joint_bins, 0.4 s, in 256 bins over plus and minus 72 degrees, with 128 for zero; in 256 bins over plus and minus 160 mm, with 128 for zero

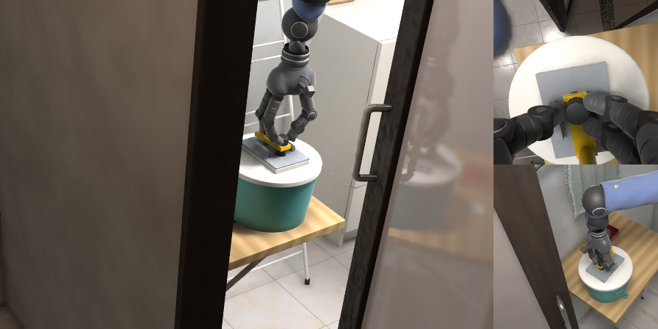R joints 112 42 -113 103 -79 13 152, 774 -271 218, 1 -1 -100, 100 -5 1, 17, tips 0 -22 176, 15 18 177, -15 18 177. Torso joints 632. Base. Camera 1647 1128 1083, -42 -75 -50, -89 44 10

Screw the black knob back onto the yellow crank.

131 127 123 128 132 130 115 35 128 118 131 128 134 130 128 136 130 128 128 128 128
